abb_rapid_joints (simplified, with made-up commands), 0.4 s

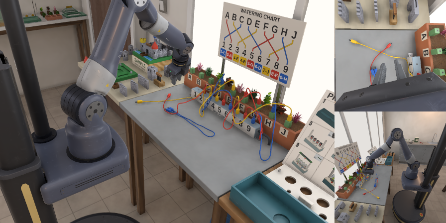R joints -13 40 85 30 44 69, 554 192 954, 17 39 -91, 94 20 26, 26. Torso joints 518. Base. Camera -159 -787 1532, 48 70 -53, 83 -55 1
MoveAbsJ [-13.0,39.5,85.3,29.7,43.6,68.6], v10, fine, tool0;
g_MoveTo 25.8;
Set_torso [518.0];
Set_base [0.0,0.0,0.0];

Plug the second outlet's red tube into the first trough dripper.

MoveAbsJ [-12.8,38.3,100.0,66.0,30.7,58.4], v400, fine, tool0;
Set_base [0.0,-0.1,0.0];
